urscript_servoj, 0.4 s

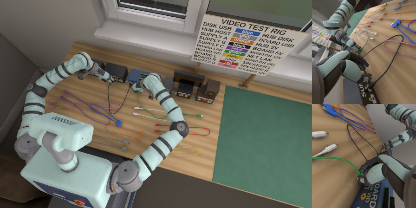R joints 91 57 -62 85 130 -73 -38, 621 -106 795, 17 1 -98, -12 99 -1, 7, tips 14 29 104, 20 48 105, 5 50 105. L joints 91 52 -49 85 128 -88 -15, 609 79 850, 6 0 -100, 0 100 0, 21, tips 13 -22 104, 20 -55 105, 6 -56 105. Torso joints 89. Base. Camera 174 -351 1792, 36 11 -93, 26 -97 -1
servoj([1.5943, 0.9963, -1.0871, 1.4901, 2.2634, -1.2816, -0.6646]) # right
rq_move(231) # right
set_thumb([0.014, 0.029, 0.104]) # right
set_index([0.020, 0.048, 0.105]) # right
set_middle([0.005, 0.050, 0.105]) # right
servoj([1.5902, 0.9007, -0.8636, 1.4861, 2.2389, -1.5327, -0.2674]) # left
rq_move(190) # left
set_thumb([0.013, -0.022, 0.104]) # left
set_index([0.020, -0.055, 0.105]) # left
set_middle([0.006, -0.056, 0.105]) # left
set_torso([0.089])
set_base([0.000, 0.000, 0.0000])

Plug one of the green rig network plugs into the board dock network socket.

servoj([1.6025, 0.9666, -1.0810, 1.4253, 2.2810, -1.3080, -0.6988]) # right
rq_move(255) # right
set_thumb([0.015, 0.048, 0.096]) # right
set_index([0.018, 0.039, 0.101]) # right
set_middle([0.004, 0.040, 0.101]) # right
servoj([1.5899, 0.8999, -0.8635, 1.4839, 2.2396, -1.5330, -0.2689]) # left
set_thumb([0.013, -0.023, 0.104]) # left
set_index([0.021, -0.056, 0.105]) # left
set_base([0.000, 0.000, -0.0001])
